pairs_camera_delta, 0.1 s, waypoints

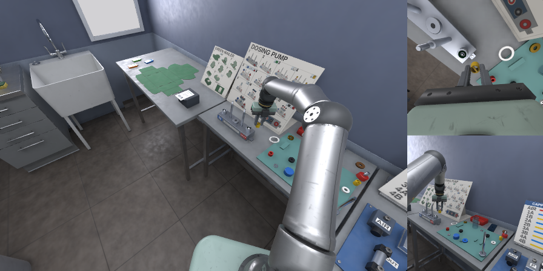R 295 -68 880, 0 68 74, 100 2 -2, 21. Base. Camera 729, 0 -67 -74

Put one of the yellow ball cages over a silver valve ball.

position x=-22 y=-6 z=+14 rotation rx=+0.2 ry=+0.9 rz=+0.6 grip=-5 | base forward=+0 left=+0 turn_left=+0.0
